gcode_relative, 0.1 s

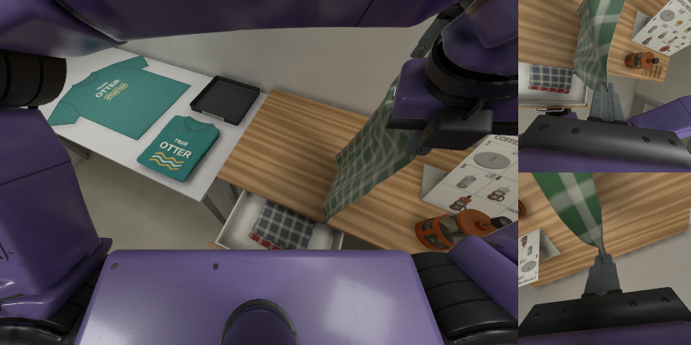R 526 -352 1315, 15 -8 -99, 61 79 3, 2. L 265 -224 1327, 14 -43 -89, -40 -85 34, 2. Base. Head 0 62. Camera 115 0 1521, 47 0 -88, 0 -100 0

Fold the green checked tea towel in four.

T1 G91 G1 X1.0 Y1.7 Z-4.1 A0.0 B0.0 C-0.3 S0.7
T2 G91 G1 X0.6 Y1.3 Z-4.5 A0.0 B0.0 C0.0 S3.9
